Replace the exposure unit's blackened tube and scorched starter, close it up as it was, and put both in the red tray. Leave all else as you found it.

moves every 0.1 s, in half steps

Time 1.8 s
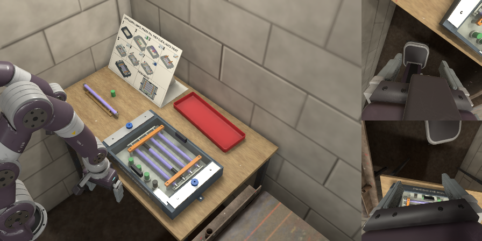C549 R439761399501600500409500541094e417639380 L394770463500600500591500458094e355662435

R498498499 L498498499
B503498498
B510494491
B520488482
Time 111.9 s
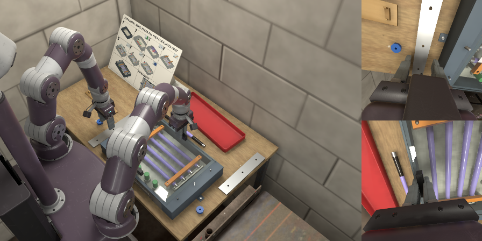C549 R500794485501600500429500430014e478694434 L419797504500600500569500428052e408674484

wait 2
R498496496
R496500495
R496502495498502503500
R496504495
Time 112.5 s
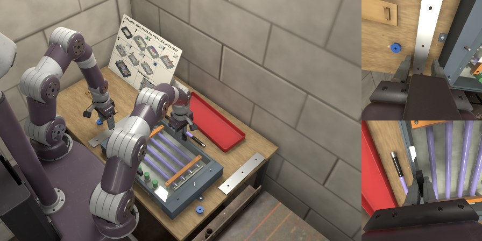C549 R500795485501600500428501430014e478694434 L419797504500600500569500428052e408674483

R498504496
R498506496
R498506496
R498506496
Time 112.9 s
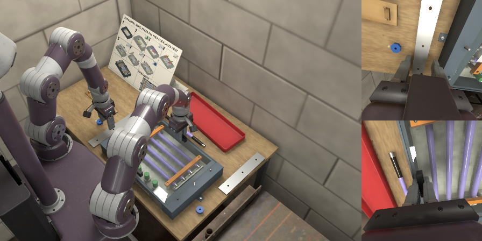C549 R499797485500600500428500430014e478696435 L419797504500600500569500428052e408674483

R499504494
hold
R499504494
hold
R499496497
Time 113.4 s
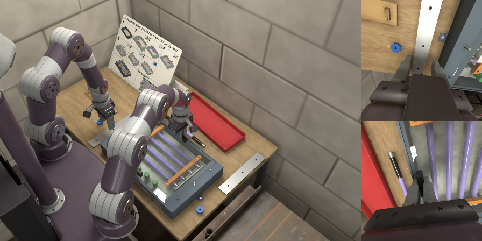C549 R499797485500600500428500430014e479696435 L419797504500600500569500428052e408674484

hold
hold
hold
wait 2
R499486494
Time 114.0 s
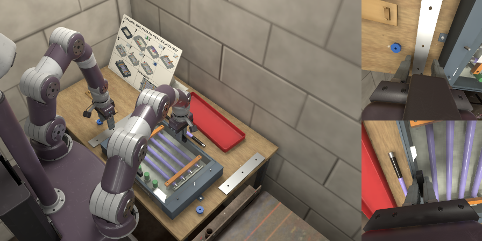C549 R499797485500600500428500430014e478696435 L419797504500600500569500428052e408674483

R499478494
R498480496
hold
R498494496
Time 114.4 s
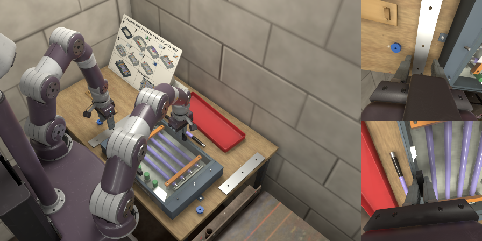C549 R499795485500600500428500431013e478694434 L419797504500600500569500428052e408674483

hold
hold
R499500494
R501504496
R501506496
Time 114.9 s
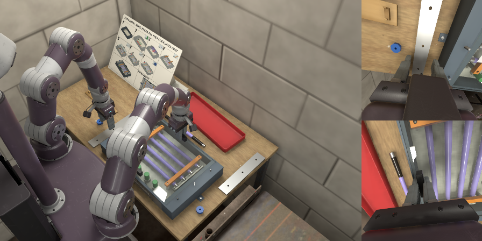C549 R499795485500600500428501431013e478695434 L419797504500600500569500428052e408674483

R499506494
R498506496
R498506496
hold
